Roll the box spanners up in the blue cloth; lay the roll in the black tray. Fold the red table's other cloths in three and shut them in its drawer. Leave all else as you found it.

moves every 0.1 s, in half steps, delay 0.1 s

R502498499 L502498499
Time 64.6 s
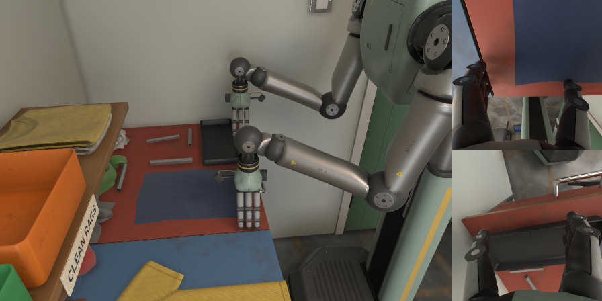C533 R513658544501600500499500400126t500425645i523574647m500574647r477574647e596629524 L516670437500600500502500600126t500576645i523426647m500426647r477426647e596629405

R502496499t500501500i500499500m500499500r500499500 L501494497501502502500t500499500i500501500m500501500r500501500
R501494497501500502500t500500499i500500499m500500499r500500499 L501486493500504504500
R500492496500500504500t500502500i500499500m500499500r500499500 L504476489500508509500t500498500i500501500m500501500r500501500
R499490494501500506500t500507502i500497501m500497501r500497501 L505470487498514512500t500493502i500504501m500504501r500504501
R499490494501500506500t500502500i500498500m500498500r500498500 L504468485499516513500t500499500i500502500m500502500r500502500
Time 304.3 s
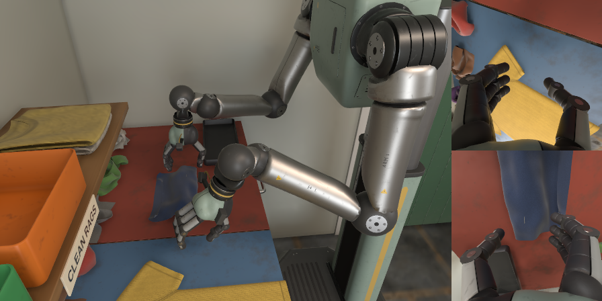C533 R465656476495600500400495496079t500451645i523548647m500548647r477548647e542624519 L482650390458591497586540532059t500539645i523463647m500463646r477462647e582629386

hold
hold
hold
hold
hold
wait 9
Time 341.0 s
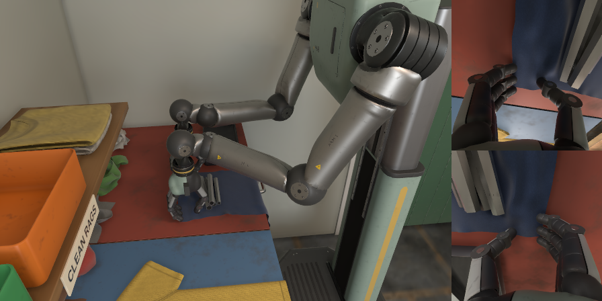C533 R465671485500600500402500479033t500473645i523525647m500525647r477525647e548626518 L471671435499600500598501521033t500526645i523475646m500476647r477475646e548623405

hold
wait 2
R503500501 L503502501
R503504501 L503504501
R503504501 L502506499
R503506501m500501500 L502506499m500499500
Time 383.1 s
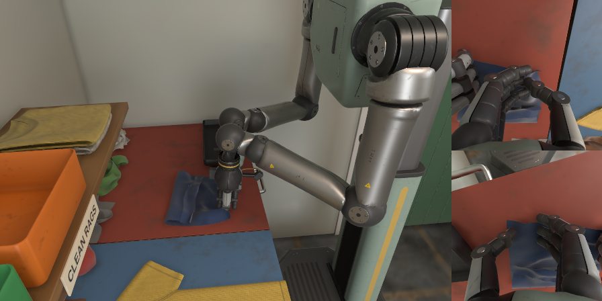C533 R504671468500600500494500400033t500474645i523524646m500525646r477525646e571631526 L500667435494600500493499400000t500503641i523499643m500488647r477499643e579630394

Rt500514496i500493499m500493499r500493499
Rt500510497i500494499m500494499r500494499
R503502501t500504500m500496500r500496500
Rt500499502i500498501m500498501
R502502499t500496503i500500501m500500502r500500501
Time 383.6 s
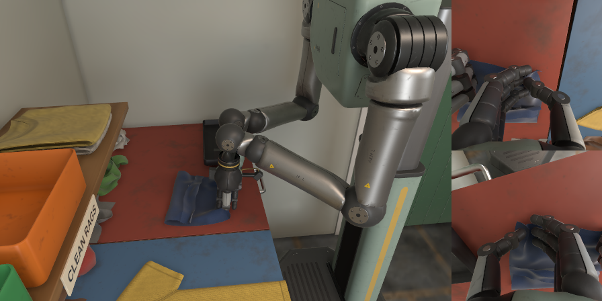C533 R504672468500600499494499400007t500489641i523513645m500514644r477515645e572631526 L500667435494600500493499400000t500503641i523499643m500488647r477499643e579630394

R503504501
Rt500496502r500501501
Ri500502501
Rt500496502m500502501r500501501
R503504501t500495502i500503501m500503501r500502501
Rt500492502i500505501m500505501r500504501
Rt500492502i500505501
Rt500491502i500505501m500505501r500505501
Rt500492502i500505501m500505501r500504501
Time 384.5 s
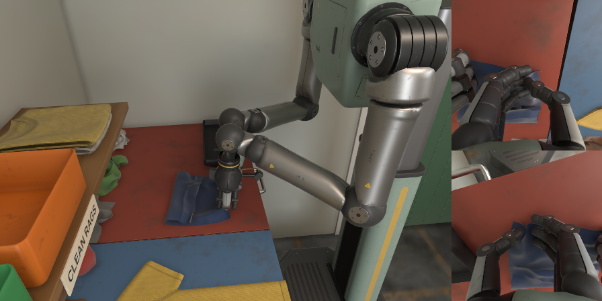C533 R504672468500600499494499400016t500483643i523517646m500517645r477517646e571631526 L500667435494600500493499400000t500503641i523499643m500488647r477499643e579630394

R503504501t500497502i500501501m500502501r500501501
Rt500504500i500498500m500499500r500498500
Rt500510497i500494499m500495499r500494499
Rt500514494i500491497m500492498r500492497
R502504499t500513495m500492498r500492498
Ri500494499
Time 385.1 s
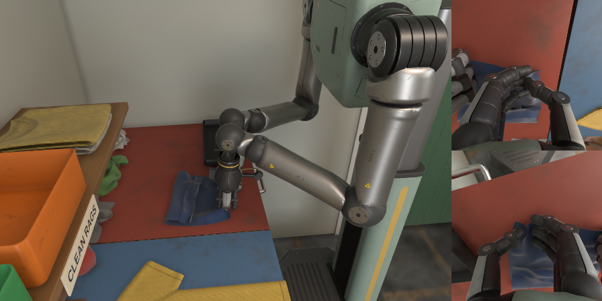C533 R504672468500600499494499400008t500489642i523514645m500515645r477514645e571631526 L500667435494600500493499400000t500503641i523499643m500488647r477499643e579630394

Rt500506498i500496499m500496499r500496499
Ri500497500m500496500
R502502499t500503500r500498500
R502504499t500501501i500500501m500497500r500500501
Rt500500501
Rt500499501i500502501m500499500r500502501
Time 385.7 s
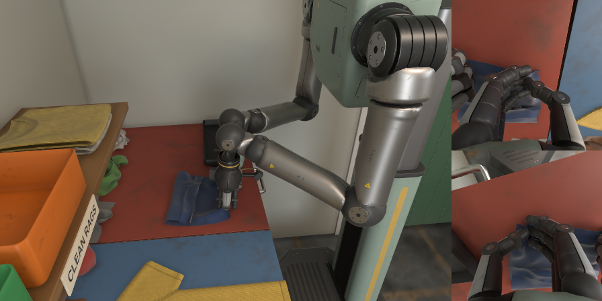C533 R504672467500600499494499400000t500494641i523508645m500511644r477509645e571631526 L500667435494600500493499400000t500503641i523499643m500488647r477499643e579630394

Rt500501500i500499500m500497500r500500501
Ri500499500
Rt500506498i500497499m500495499r500497499
Rt500508497i500496499m500494499r500496499
R502504499
Rt500508496i500497499m500493498r500497499
Rt500508496r500498499
Rt500509496
Ri500499500
hold
Ri500499500m500492498r500499500
hold
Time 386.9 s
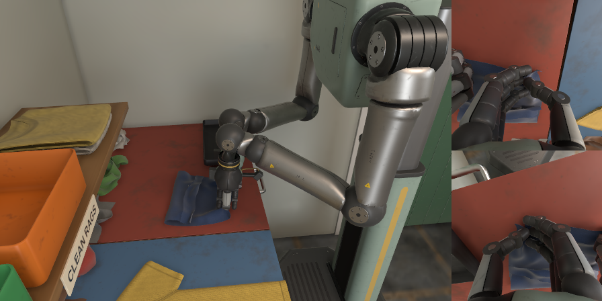C533 R504672467500600499493499400000t500496641i523503643m500511645r477503643e571631525 L500667435494600500493499400000t500503641i523499643m500488647r477499643e579630394

R502504499
R502498499r500499500
Ri500499500
R500500500m500491497r500499500
Rt500507497r500499500
R500496500i500499500m500490497
R500494500r500499500
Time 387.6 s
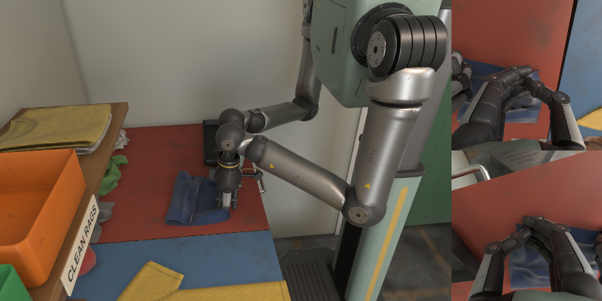C533 R504672467500600499494499400000t500499640i523502643m500511646r477502643e571631525 L500667435494600500493499400000t500503641i523499643m500488647r477499643e579630394

R497492499i500499500r500498500
R497490499t500505498i500499500m500490497
R500490500
R502492499t500506498i500498500
R500492500t500506497m500488495r500499499
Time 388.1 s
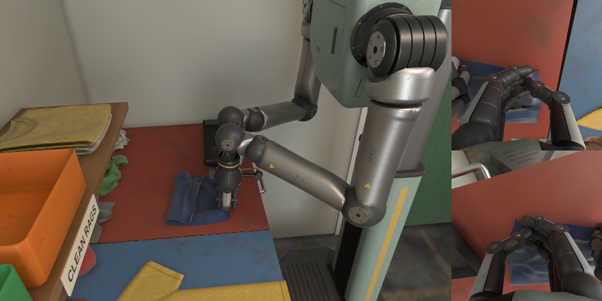C533 R503670467500600499494499400000t500501640i523501643m500511647r477501643e570631525 L500667435494600500493499400000t500503641i523499643m500488647r477499643e579630394

R500494500r500499500
Rt500507497i500499500m500487495r500498500
Rr500499500
Rt500504498m500488495r500500501
Rt500507497i500499500m500486495r500499500
R503498501
Rt500502499i500502501m500489496r500502500
Rt500495502i500506502m500492497r500505502
R501498502t500487504i500512503m500498498r500512503
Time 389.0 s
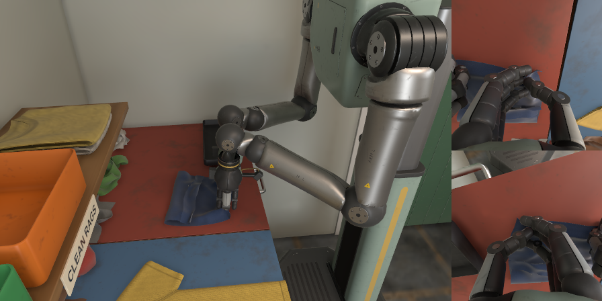C533 R503669467500600499494499400000t500500641i523500644m500512648r477500644e570631525 L500667435494600500493499400000t500503641i523499643m500488647r477499643e579630394

Rt500491504i500507503m500495499r500507503
R503496501t500490503i500507502m500500499r500507502
R503496501498500501500t500495502i500503501m500499500r500503501
Rt500493500i500505500m500504499r500505500
Rt500498500i500501500m500500499r500501500
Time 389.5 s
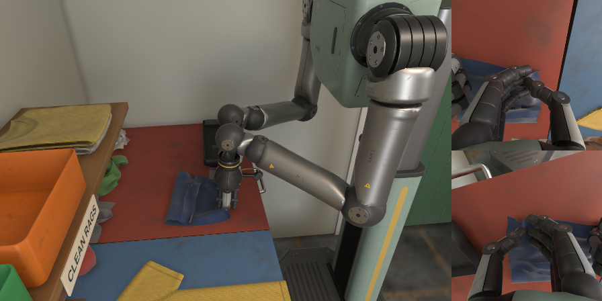C533 R503668467500600499494499400003t500489645i523510647m500510647r477510647e570631525 L500667435494600500493499400000t500503641i523499643m500488647r477499643e579630394

R502496499t500496500i500504500m500503500r500503500
R503496501t500499500i500501500m500501500r500501500
Rt500495500i500505500m500505500r500505500
R501498502t500499500i500501500m500502500r500501500
Rt500496500i500504500m500504500r500504500
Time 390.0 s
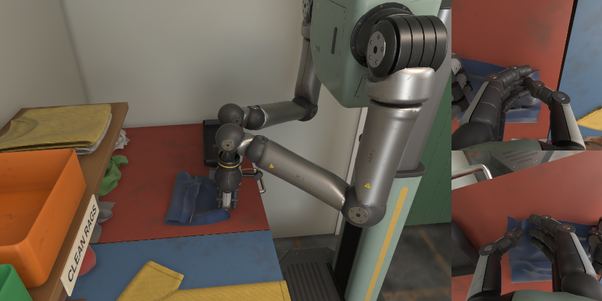C533 R503668467500600499494499400010t500485645i523514647m500513646r477514647e570631525 L500667435494600500493499400000t500503641i523499643m500488647r477499643e579630394

Rt500494500i500506500m500506500r500506500
Rt500491500i500509500m500509500r500509500
R503498501
hold
hold
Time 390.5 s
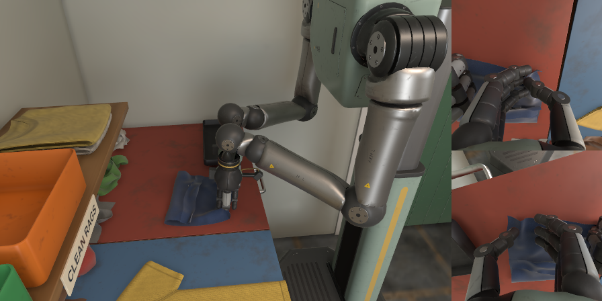C533 R503668467500600499494499400027t500477645i523522647m500522646r477522647e570631525 L500667435494600500493499400000t500503641i523499643m500488647r477499643e579630394

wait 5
R503500501
R503502503498500501500i500499500m500499500
R506502504
R506502504498502501500t500501500r500499500
R506504504
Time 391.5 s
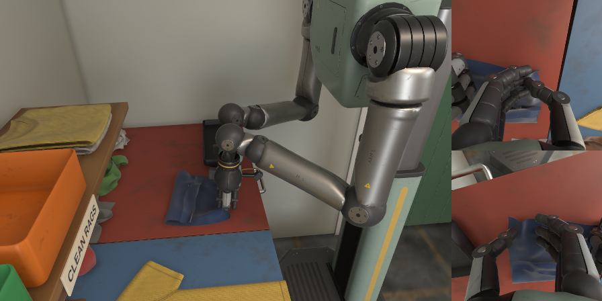C533 R504668468500600498494498400029t500476645i523523647m500523646r477523647e572631525 L500667435494600500493499400000t500503641i523499643m500488647r477499643e579630394

R506506504499502498500
R506506504
R505506503
R503506503
R503506501
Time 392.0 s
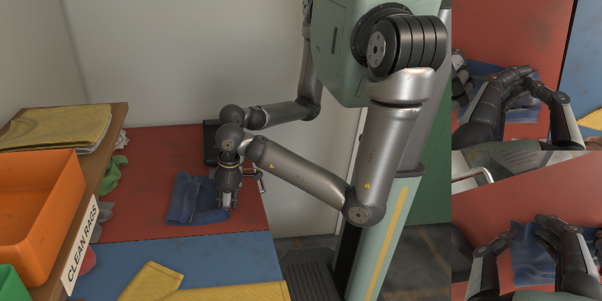C533 R505670469500600497492497400028t500476645i523522647m500522646r477522647e573631526 L500667435494600500493499400000t500503641i523499643m500488647r477499643e579630394

R503504501
R503504501
hold
hold
hold
Rt500499500
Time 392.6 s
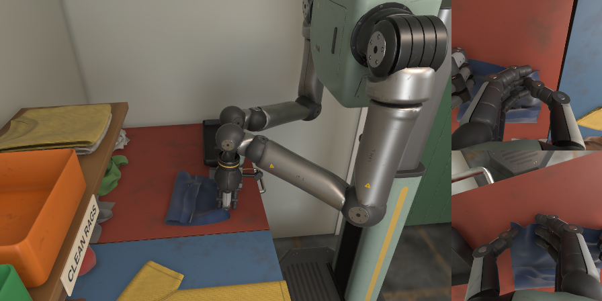C533 R505671469500600497492497400028t500477645i523522647m500522646r477522647e574631526 L500667435494600500493499400000t500503641i523499643m500488647r477499643e579630394

R500502500
hold
R502502499
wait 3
Rt500500501i500498500m500499500r500498500
R502504499t500502500
Rt500509497i500494498m500495499r500495498
R502502499t500516495i500491498m500492498r500492498
Rt500516494i500491497m500492497r500492497
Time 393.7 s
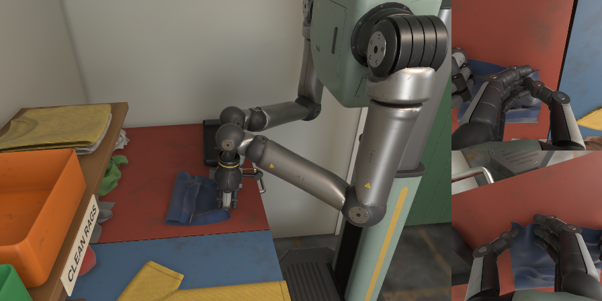C533 R505672469500600498492498400022t500480644i523519646m500520646r477519646e574631526 L500667435494600500493499400000t500503641i523499643m500488647r477499643e579630394

R502500499t500512496i500493498m500493498r500493498
R503500501t500506498r500495499
R503502501t500500502i500499501m500499501r500498501
Rt500496503i500501501r500500501
R500504500t500494504i500501502m500501502r500502502
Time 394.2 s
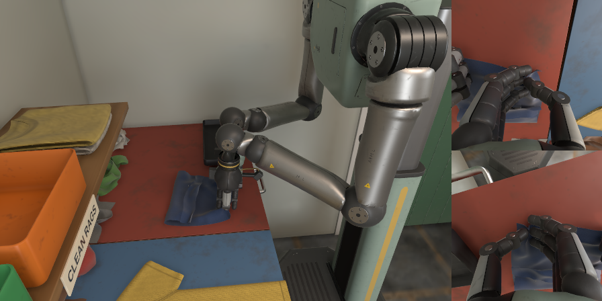C533 R505672469500600497492497400002t500492641i523511645m500512644r477511644e574631526 L500667435494600500493499400000t500503641i523499643m500488647r477499643e579630394

Ri500501501
Rt500495503m500502502
R501504502t500496502
Rt500495502i500502501r500503501
R503504501t500495502i500502501
Ri500502501r500503501
R503502501t500497502i500500501r500501501
Rt500498502
R503504501t500505499i500497499m500498500r500497500
Rt500511495i500493497m500494498r500494498
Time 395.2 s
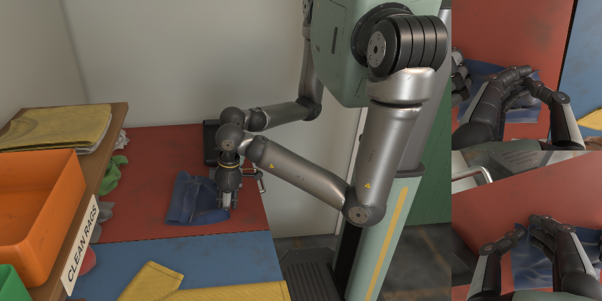C533 R505672469500600497492497400006t500488643i523512646m500512646r477513646e574631526 L500667435494600500493499400000t500503641i523499643m500488647r477499643e579630394

Rt500513495i500492497m500492498r500493498
R503502501t500510495r500494498
Ri500496499
R503502501t500509496m500493498r500497499
R503504501i500498500
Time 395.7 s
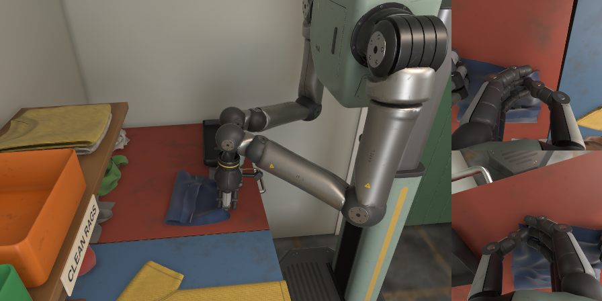C533 R505672469500600497492497400000t500494641i523504643m500510645r477505644e574631526 L500667435494600500493499400000t500503641i523499643m500488647r477499643e579630394

Rm500492498
hold
Rt500509496i500499500r500498500
hold
Ri500499500m500491498
hold
R503502501i500499500
R501498502501500502500t500510495 L500494500
R500494500m500490497 L498490501501500502500
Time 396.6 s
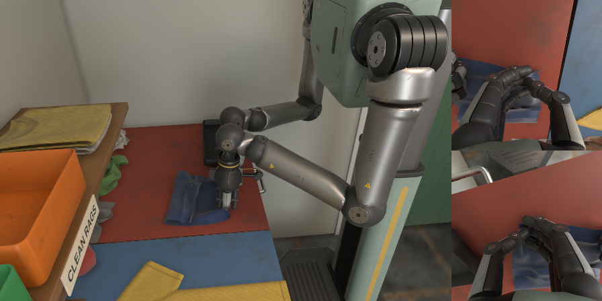C533 R505672469500600497492497400000t500495642i523501643m500511646r477503644e574631526 L500666435494600500493499400000t500503641i523499643m500488647r477499643e579630394

R498486501503500503500i500499500r500499500 L496486501
R498480501504500505500r500498500 L496484501499498503500
R496478499503500508500 L494482502499498504500
R496476499502500506500 L492482503
R494474500502500506500t500509495i500499499m500488496 L492482503501500504500
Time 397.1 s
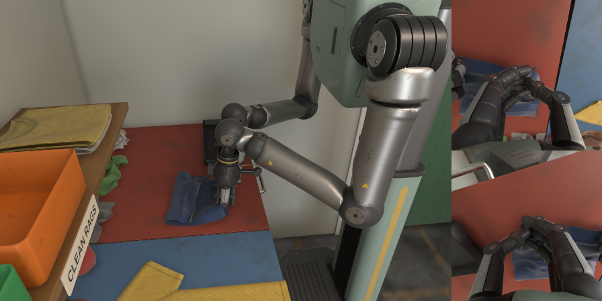C533 R503667469495600499492499400000t500496642i523501643m500511647r477501644e570631529 L498662435491600500494499400000t500503641i523499643m500488647r477499643e576630393

R492476501502500506500 L492482501501500504500
R490478501501500504500 L492482501499500504500
R489478499499500504500 L492482501
R489476499499500504500 L490484501501500504500
R490478501500500506500 L488484502501500504500
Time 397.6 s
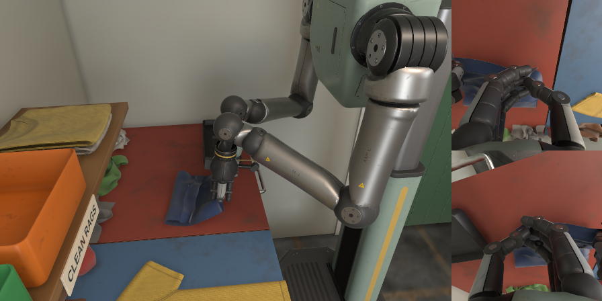C533 R501661469491600500492499400000t500496642i523500643m500511647r477501644e567630530 L496658435488599500494499400000t500503641i523499643m500488647r477499643e574630393

R488478502 L488484502
R485478501499500504500 L488484502499500503500
R485480499499500504500 L488486502
R484482501501500504500 L487486500499500504500
R484484501501500504500 L487486500
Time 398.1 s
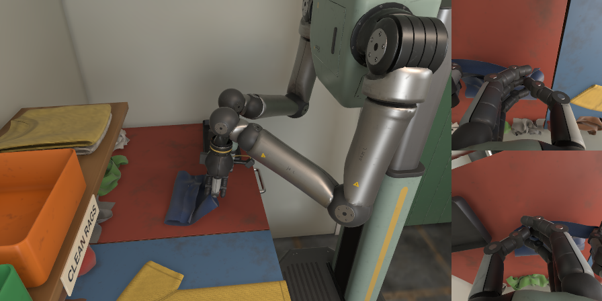C533 R496655469486599500492499400000t500496642i523500643m500511647r477501644e563630530 L491654435485599500494499400000t500503641i523499643m500488647r477499643e570629393

R484484501 L486486503
R484484501499500503500 L486486503501502502500
R482484502499500504500 L485488501501502504500
R482484502 L485490501
R482484502501500504500 L486490503
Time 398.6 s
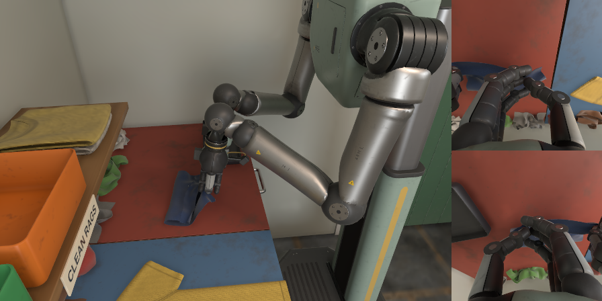C533 R490651469484599500492499400000t500496642i523500643m500511647r477501644e559629528 L487651436483599501493499400000t500503641i523499643m500488647r477499643e567629395

R480486502 L484490501
R478490503 L484492501
R478490503 L484494501
R479492501 L484494501
R480494502 L482494502
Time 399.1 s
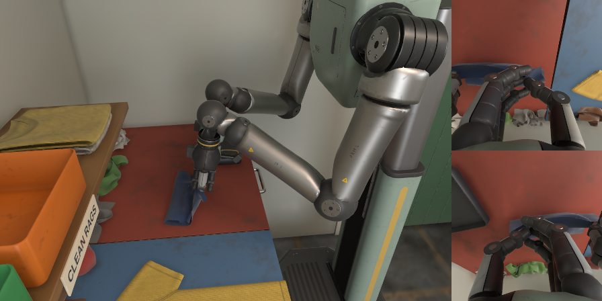C533 R484649470483598500492499400000t500496642i523500643m500511647r477501644e555629526 L482650436483599501493499400000t500503641i523499643m500488647r477499643e563628398

R478494503 L482494502
R480494502 L485496501
R482494502 L486494503
R485494501 L488494502
R488496502 L492496501
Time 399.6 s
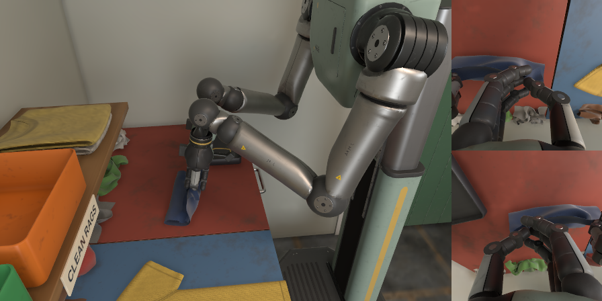C533 R479648470483598500492499400000t500496642i523500643m500511647r477501644e552628523 L477649436483599501493499400000t500503641i523499643m500488647r477499643e560627399

hold
hold
hold
R496498499 L498500501
R490500501 L492500501
R485500501499500498500 L485500501
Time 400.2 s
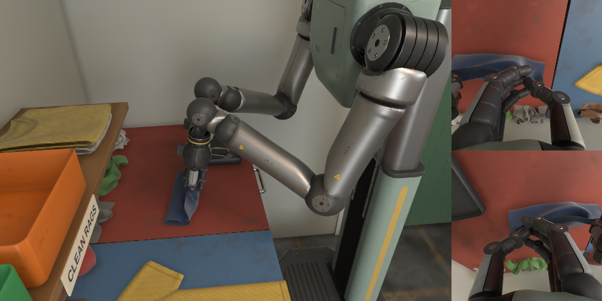C533 R477648471483598501492499400000t500496642i523500643m500511647r477501644e551627522 L476649436483599501493499400000t500503641i523499643m500488647r477499643e559627400

R485502501 L484502501499500498500
R483502499499500498500 L484502501
R480502502499500498500 L484502501
R479502501 L482502502499498498500
R479504501499500498500 L482504502
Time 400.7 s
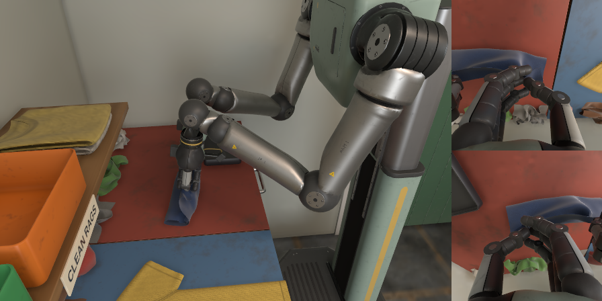C533 R472648471485599500492499400000t500496642i523500643m500511647r477501644e549627519 L471650437484599500493499400000t500503641i523499643m500488647r477499643e555626403

R480506502 L482504502499500498500
R482508502501500496500 L482506502499502498500
R481508500501498496500 L482508502501500496500
R481510500500500494500 L483510499500500494500
R484512501500500494500 L485510501500500494500
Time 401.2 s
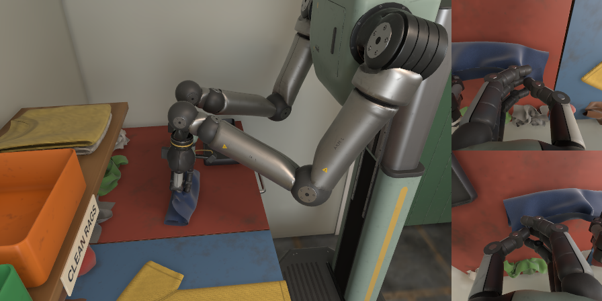C533 R465651471489599500493499400000t500496642i523500643m500511647r477501644e544625514 L465652437488599500494499400000t500503641i523499643m500488647r477499643e550624407

R484512501501500496500 L485510501501500496500
R484512501499500496500 L485512501501500496500
R484514501498500494500 L486512503498500494500
R484514503500500494500 L485512501498500494500
R485514501501500496500 L485514501500500494500
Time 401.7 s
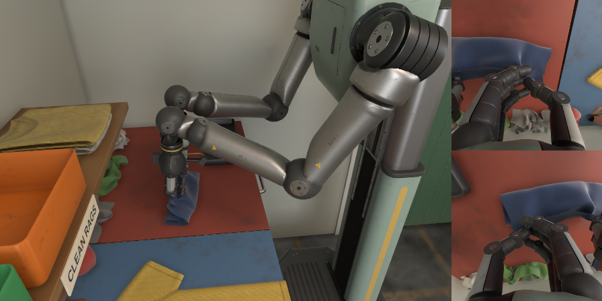C533 R461655471494600499493499400000t500496642i523500643m500511647r477501644e542623511 L461655437493600500494499400000t500503641i523499643m500488647r477499643e546622410

R488514502501500496500 L490514501500500494500
R490512501501500496500 L490510501501500496500
R492510501499500496500 L494508500501500497500
R494508500 L496508499499500498500
hold
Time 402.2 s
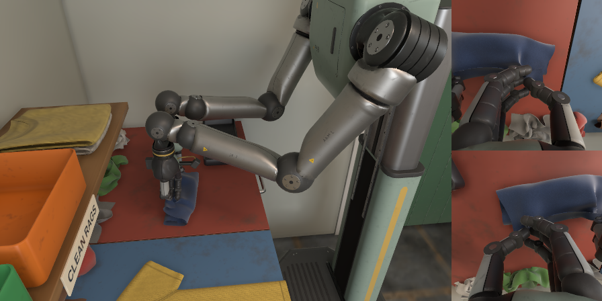C533 R457659471499600500493499400000t500496642i523500643m500511647r477501644e538621509 L458659437499600500494500400000t500503641i523499643m500488647r477499643e542620413

R502500499502500499500 L500498500500500500500
hold
R503498501500500500500
R501498502
R498502501499500498500 L499502503499500498500
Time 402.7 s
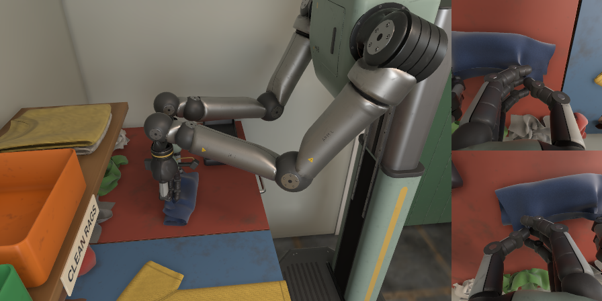C533 R457659472500600500493500400000t500496642i523500643m500511647r477501644e538621508 L457660437499600500494499400000t500503641i523499643m500488647r477499643e542619413

R496504501 L496506501
R494504502499500498500 L494506500501500497500
R494506502499500498500 L496506499501500497500
R494506502499500498500 L496504501501500497500
R495504504501500497500 L498506501499500498500
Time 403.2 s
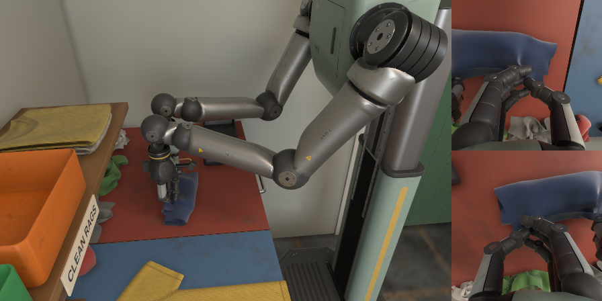C533 R455661472501600499493500400000t500496642i523500643m500511647r477501644e536620507 L456661437502600500494500400000t500503641i523499643m500488647r477499643e540618414

R495504504 L496504499499500498500
R494504502499500498500t500509496i500500501 L496504499501500497500
R496504501t500505498i500502502m500491497r500502501 L498502501t500496499i500498501m500510497r500498501
R496502501t500498501i500507503m500495499r500506502 L500500500t500503501i500494502m500505498r500494502
R499500503500500500500t500490503i500512503m500500499r500511503 L500500500t500510503i500489503m500500499r500489503
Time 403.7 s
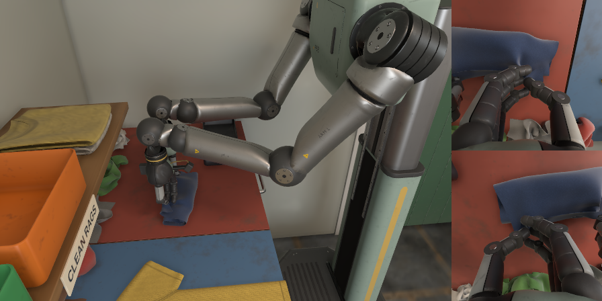C533 R454663472504600500493500400000t500496642i523501644m500512647r477501644e534619507 L455663437504600500494501400000t500504641i523498643m500488648r477499644e538617416

Rt500492503i500508502m500498499r500507502 L500500500499500498500t500509504i500492503m500502499r500492503
R501500502499500498500t500489502i500508501m500502499r500508501 L499500498t500512504i500492502m500497500r500492502
R498500501t500495501i500503500m500501500r500503500 Lt500506502i500497501m500498500r500496501
R498498501t500494500i500505500m500504500r500505500 L499498498t500506500i500495500m500495500r500494500
R501498502t500498500i500502500m500502500r500502500 L500498500t500500499i500499500m500499500r500499500
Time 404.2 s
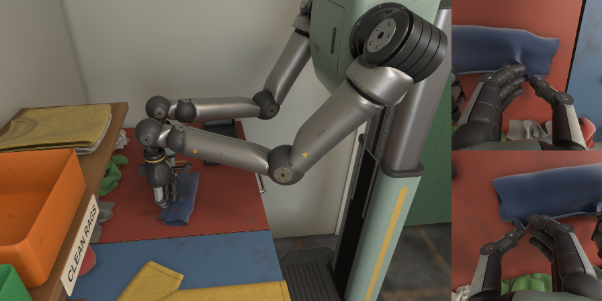C533 R453663473505600499493500400008t500486645i523512646m500512646r477512646e534618506 L454663437505600500494500400010t500515645i523487647m500487647r477488647e537616416

R501500502502500499500t500496500i500505500m500505500r500505500 L500498500499500498500t500503500i500496500m500496500r500496500
R501500502t500495500i500506500m500506500r500506500 L500498500t500505500i500495500m500495500r500495500
Lt500505500
hold
L502498499
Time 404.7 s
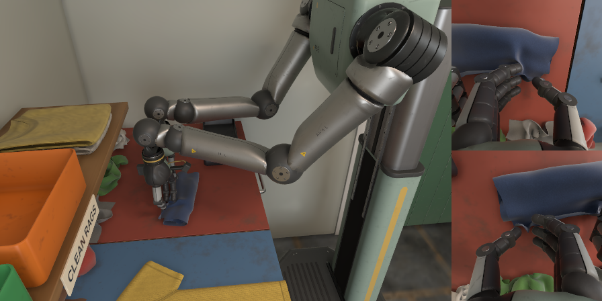C533 R452663473505600500493500400020t500481645i523518646m500518646r477518646e533618506 L453664437506600500494500400020t500520645i523482646m500482647r477482647e536616416

hold
hold
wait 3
R502490499t500499500i500501500m500501500r500501500 L503488497499500504500
R502480499499500504500t500497500i500502500m500502500r500502500 L506478492501500510500t500501500i500499500m500499500r500499500
R504476499498502507500i500503500m500503500r500503500 L510472486501496515500
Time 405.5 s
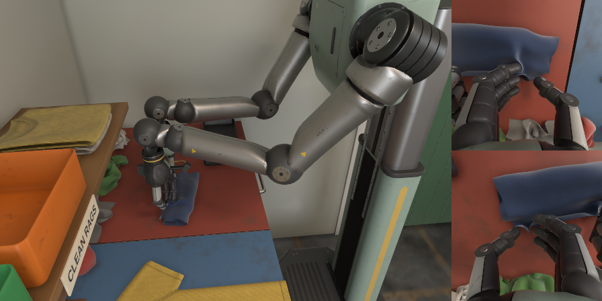C533 R452662473505600500493500400022t500479645i523520646m500519646r477519646e533618506 L453662436504600500494500400022t500521645i523481647m500481647r477481647e538617415

R508478497501504508500i500502500m500502500 L515470480501492516500i500498500m500498500
R509480497500512506500t500496500i500504500m500504500r500504500 L519470475503484514500t500501500i500499500m500499500r500499500
R509484495499520504500t500498500i500502500m500502500r500502500 L523472469504478511500t500501500i500499500m500499500r500499500
R508488493499522503500t500495500i500505500m500505500r500505500 L526474464502474512500e525514462
R510490492499522503500t500498500i500502500m500502500r500502500 L527476461502474512500t500501500i500499500m500499500r500499500e524512458
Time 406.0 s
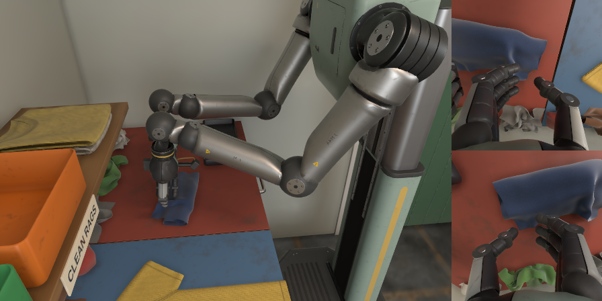C533 R454657472499600499482499402030t500475645i523524646m500523646r477523646e535620508 L458654430490599501507502400025t500522645i523480647m500479647r477479647e547622406

R512490492499524504500t500495500i500504500m500505500r500505500 L527478460503474509500t500501500
R513490494499524504500t500498500i500501500m500502500r500501500 L527478461503474509500t500501500i500499500m500499500r500499500
R513492494499522503500t500495500i500504500m500505500r500504500 L524478465503474509500t500501500i500499500
R510492492499522503500t500498500i500502500m500501500r500501500 L523482467505474509500
R510492492499524504500t500495500i500505500m500504500r500505500 L519486468504474507500
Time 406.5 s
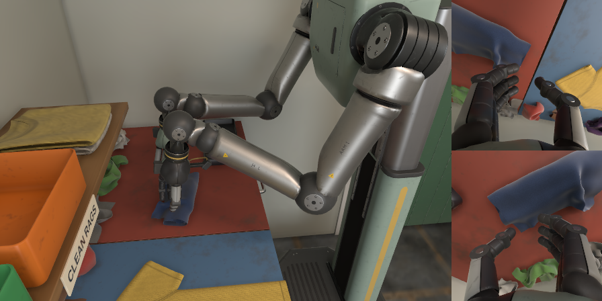C533 R456655470496600499461497408040t500470645i523528646m500529647r477528646e537621510 L464648420480598501531507405027t500523645i523478647m500478647r477478647e555625397

R512492492499524504500t500498500i500502500m500501500r500502500 L518490471506474506500
R511494490499524503500t500495500i500504500m500504500r500505500 L516490473506474504500
R511496488498526501500t500498500i500501500m500502500r500501500 L515492476508472504500t500501500m500499500r500499500
R510498486497526499500t500495500i500504500m500505500r500504500 L513494477506472504500
R510500486499526498500t500498500i500502500m500502500r500501500 L513494477506474504500
